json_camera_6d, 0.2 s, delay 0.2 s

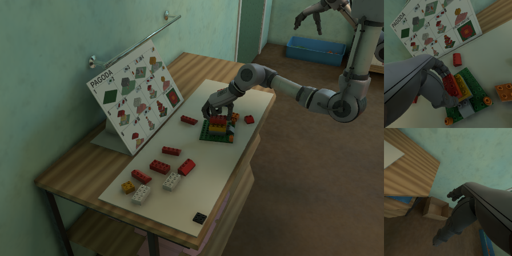R 544 -462 1631, 6 76 65, -77 -38 51, 96, tips 15 -12 123, 26 105 124, 5 106 125, -16 106 122, -40 102 103. L 100 -43 1319, 0 80 60, 99 10 -14, 57, tips 14 -10 124, 24 -83 125, 5 -83 125, -12 -43 55, -28 -40 51. Base. Camera 1583, 0 -81 -59
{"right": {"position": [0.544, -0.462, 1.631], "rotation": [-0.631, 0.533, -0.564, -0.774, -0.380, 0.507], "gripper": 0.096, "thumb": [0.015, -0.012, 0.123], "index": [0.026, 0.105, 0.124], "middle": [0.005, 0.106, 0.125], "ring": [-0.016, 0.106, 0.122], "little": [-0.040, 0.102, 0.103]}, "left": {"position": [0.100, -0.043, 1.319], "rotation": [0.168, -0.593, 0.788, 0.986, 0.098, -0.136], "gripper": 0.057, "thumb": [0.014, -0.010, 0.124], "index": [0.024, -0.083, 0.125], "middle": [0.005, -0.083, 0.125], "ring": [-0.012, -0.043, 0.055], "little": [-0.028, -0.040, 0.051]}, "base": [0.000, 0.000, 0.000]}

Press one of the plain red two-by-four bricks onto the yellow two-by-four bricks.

{"right": {"position": [0.544, -0.462, 1.631], "rotation": [-0.631, 0.533, -0.564, -0.774, -0.380, 0.507], "gripper": 0.096, "thumb": [0.015, -0.012, 0.123], "index": [0.026, 0.105, 0.124], "middle": [0.005, 0.106, 0.125], "ring": [-0.016, 0.106, 0.122], "little": [-0.040, 0.102, 0.103]}, "left": {"position": [0.100, -0.041, 1.320], "rotation": [0.168, -0.593, 0.788, 0.986, 0.098, -0.136], "gripper": 0.043, "thumb": [0.019, -0.045, 0.116], "index": [0.023, -0.064, 0.123], "middle": [0.005, -0.065, 0.121], "ring": [-0.012, -0.043, 0.055], "little": [-0.027, -0.040, 0.051]}, "base": [0.000, 0.000, 0.000]}
